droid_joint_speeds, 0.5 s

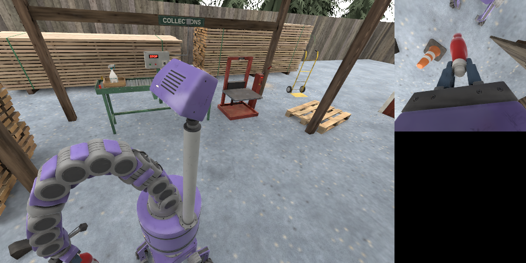R joints -2 10 2 30 -6 10 -33, 454 6 410, -1 1 -100, -61 79 1, 30. Torso joints 22. Base. Camera 195 475 1291, -47 -66 -58, -83 55 6

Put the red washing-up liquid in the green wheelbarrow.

[0.00, 0.00, 0.00, 0.00, 0.00, 0.00, 0.00, 0.73, 0.000, 0.264, 0.022, 0.335]
